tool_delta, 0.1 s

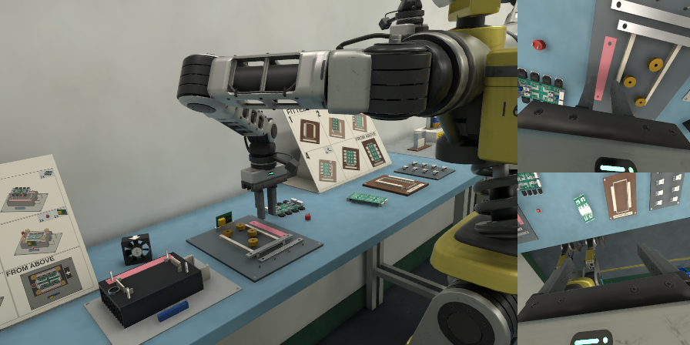R 393 66 1056, 0 100 0, 75 0 66, 110. L -7 373 904, -1 100 0, -77 -1 -64, 25. Base. Camera 428, -2 28 96, 100 7 0

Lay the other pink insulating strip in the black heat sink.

R500500500 L500499511500500499500 B500500500
